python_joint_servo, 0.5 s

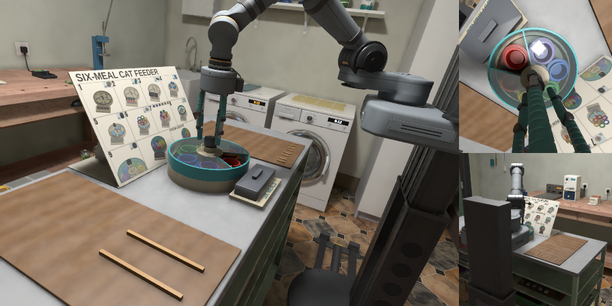R joints -23 -12 48 88 -13 51 -157, 555 301 127, 1 0 -100, 4 100 0, 55. Torso joints 880. Base. Camera 223 1006 409, 33 -86 -39, -91 -40 13
arm.servo_j([-0.393, -0.210, 0.832, 1.540, -0.235, 0.890, -2.737])
arm.gripper.move(0.055)
torso.move(0.880)
base.move(0.000, 0.000, 0.000)

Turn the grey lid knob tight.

arm.servo_j([-0.459, -0.117, 0.833, 1.547, -0.231, 0.882, -2.081])
arm.gripper.move(0.037)
